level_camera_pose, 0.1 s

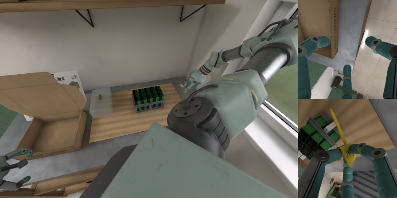R 249 502 547, -44 90 4, 48 27 -83, 0, tips 0 -5 147, 10 6 145, -6 5 147. L -475 471 76, -16 95 28, 72 31 -63, 75, tips 0 46 147, 39 -23 147, -39 -23 147. Base. Head -57 48. Camera 688, 0 74 67, 100 0 0
R562625387456590504548527417000t500500500i500500500m500500500 L381618269484595528572531437075t500500500i500500500m500500500 B500500500 E500500

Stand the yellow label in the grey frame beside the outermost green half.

R559625388456589512515520403000t500507497i495496497m510493494
